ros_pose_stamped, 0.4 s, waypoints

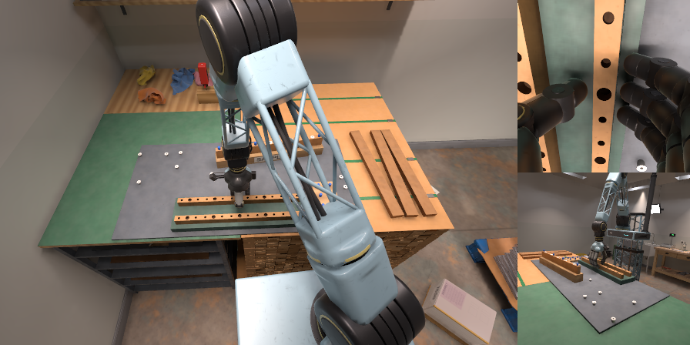R 550 212 70, -8 1 -100, 99 -7 -8, 33, tips 0 -29 175, 30 27 178, 0 27 178, -30 27 178. Camera 14 196 939, 60 -7 -80, -11 -99 0
pose: {position: {x: 0.5501, y: 0.2120, z: 0.0696}, orientation: {x: -0.730, y: -0.682, z: 0.025, w: 0.032}}
gripper: {position: 0.0326}
thumb: {thumb_x: 0.0000, thumb_y: -0.0288, thumb_z: 0.1754}
index: {index_x: 0.0303, index_y: 0.0275, index_z: 0.1780}
middle: {middle_x: 0.0000, middle_y: 0.0271, middle_z: 0.1778}
ring: {ring_x: -0.0303, ring_y: 0.0266, ring_z: 0.1777}

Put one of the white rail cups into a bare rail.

pose: {position: {x: 0.5612, y: 0.2207, z: 0.0996}, orientation: {x: -0.731, y: -0.682, z: 0.026, w: 0.032}}
gripper: {position: 0.0396}
thumb: {thumb_x: 0.0000, thumb_y: -0.0322, thumb_z: 0.1754}
index: {index_x: 0.0303, index_y: 0.0299, index_z: 0.1778}
middle: {middle_x: 0.0000, middle_y: 0.0302, middle_z: 0.1779}
ring: {ring_x: -0.0303, ring_y: 0.0301, ring_z: 0.1776}
